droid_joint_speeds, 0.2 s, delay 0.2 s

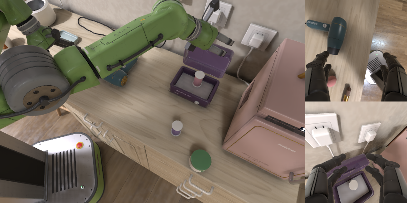R joints -21 57 18 19 157 51 -102, 850 74 218, 76 17 -63, 33 -93 15, 48, tips 18 -32 147, 18 32 146, -18 31 147, -18 -31 147. L joints 14 -39 43 129 127 164 161, 339 181 143, 29 -25 -92, -56 -82 5, 126, tips 18 74 147, 18 -74 147, -18 -74 147, -18 74 147. Torso joints 663. Camera 533 -324 653, 11 48 -87, 97 -26 -2

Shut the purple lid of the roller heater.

[0.11, -0.80, 0.61, 0.49, -0.05, 0.55, -0.39, 0.62, 0.000, 0.000, 0.000, 0.000, 0.000, 0.000, 0.000, 0.000, 0.000, 0.000, 0.000, 0.000, 0.00, 0.01, 0.00, -0.01, 0.00, 0.00, 0.00, 0.00, 0.000, 0.000, 0.000, 0.000, 0.000, 0.000, 0.000, 0.000, 0.000, 0.000, 0.000, 0.000, 0.000]
